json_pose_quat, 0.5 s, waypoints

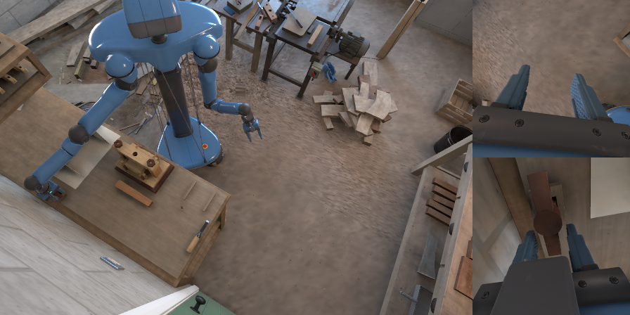R 431 -777 886, 0 0 -100, -67 74 0, 44. L 419 420 903, 49 24 -84, -16 -92 -35, 60. Base. Camera 1113 -22 2443, -36 17 -92, 31 95 5
{"right": {"position": [0.431, -0.777, 0.886], "rotation": [0.000, -0.359, 0.933, 0.001], "gripper": 0.044}, "left": {"position": [0.419, 0.420, 0.903], "rotation": [0.155, -0.950, 0.123, -0.240], "gripper": 0.060}, "base": [0.000, 0.000, 0.000]}

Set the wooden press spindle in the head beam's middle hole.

{"right": {"gripper": 0.000}, "left": {"position": [0.419, 0.420, 0.902]}}
